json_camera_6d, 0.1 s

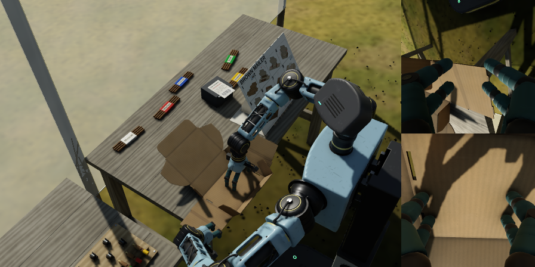R 157 184 1809, 5 66 75, -57 63 -53, 100, tips 19 -59 131, 19 57 131, -19 56 131, -19 -57 131. L 37 391 1594, 37 22 90, -66 75 9, 40, tips 19 28 131, 19 -28 131, -19 -28 131, -19 29 131. Base. Camera 1495, -6 -66 -75
{"right": {"position": [0.157, 0.184, 1.809], "rotation": [0.820, 0.401, -0.409, -0.571, 0.631, -0.526], "gripper": 0.100, "thumb": [0.019, -0.059, 0.131], "index": [0.019, 0.057, 0.131], "middle": [-0.019, 0.056, 0.131], "ring": [-0.019, -0.057, 0.131]}, "left": {"position": [0.037, 0.391, 1.594], "rotation": [0.653, 0.625, -0.427, -0.659, 0.747, 0.087], "gripper": 0.040, "thumb": [0.019, 0.028, 0.131], "index": [0.019, -0.028, 0.131], "middle": [-0.019, -0.028, 0.131], "ring": [-0.019, 0.029, 0.131]}, "base": [0.000, 0.000, 0.000]}

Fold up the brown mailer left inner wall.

{"right": {"position": [0.160, 0.192, 1.818], "rotation": [0.826, 0.389, -0.409, -0.562, 0.636, -0.529], "gripper": 0.097, "thumb": [0.019, -0.058, 0.131], "index": [0.019, 0.056, 0.132], "middle": [-0.019, 0.056, 0.132], "ring": [-0.019, -0.057, 0.132]}, "left": {"position": [0.046, 0.411, 1.594], "rotation": [0.773, 0.480, -0.414, -0.504, 0.862, 0.056], "gripper": 0.040, "thumb": [0.019, 0.029, 0.131], "index": [0.019, -0.028, 0.131], "middle": [-0.019, -0.028, 0.131], "ring": [-0.019, 0.029, 0.131]}, "base": [0.000, 0.000, 0.000]}
